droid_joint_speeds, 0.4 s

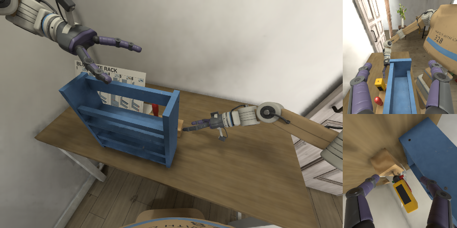R joints 51 37 -65 76 -41 18 -13, 472 -103 123, 20 85 -49, -69 48 54, 94, tips 0 -55 146, 0 55 146. L joints 105 33 -88 65 -62 72 134, 425 105 463, -31 -89 -34, -94 33 -1, 126, tips 0 74 146, 0 -74 146. Torso joints 566. Base. Camera 98 -3 633, 66 -2 -75, -4 -100 0

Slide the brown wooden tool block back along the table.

[0.47, -0.39, -0.58, -0.41, 0.00, -0.27, -1.03, 0.26, 0.000, 0.000, 0.000, 0.000, 0.000, 0.000, 0.00, 0.00, 0.01, 0.01, 0.00, 0.00, 0.00, 0.00, 0.000, 0.000, 0.000, 0.000, 0.000, 0.000, 0.000, 0.000, 0.000, 0.000]
